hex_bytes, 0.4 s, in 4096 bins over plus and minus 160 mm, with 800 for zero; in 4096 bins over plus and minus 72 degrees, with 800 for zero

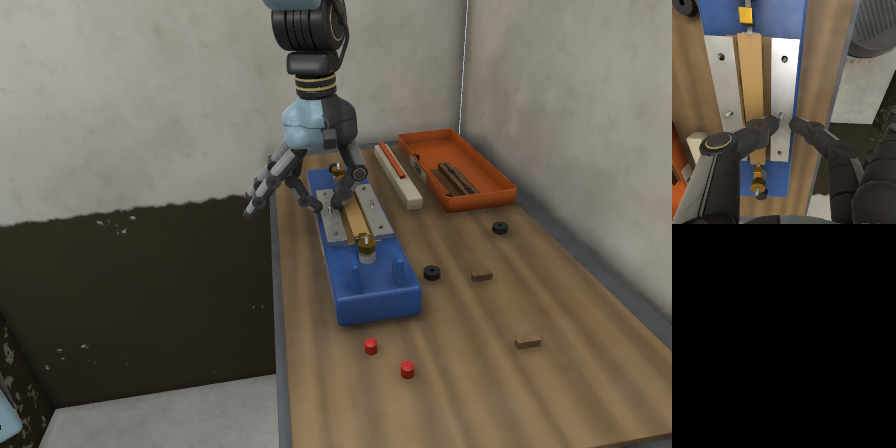R -42 356 694, 0 100 0, -99 0 -14, 12, tips 0 -19 175, 30 123 158, 0 17 178, -30 124 158. Camera 455, -4 50 86, 100 7 0

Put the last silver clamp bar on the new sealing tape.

7FF80372C800800800E5C8007E67FB800800800800800800800800800
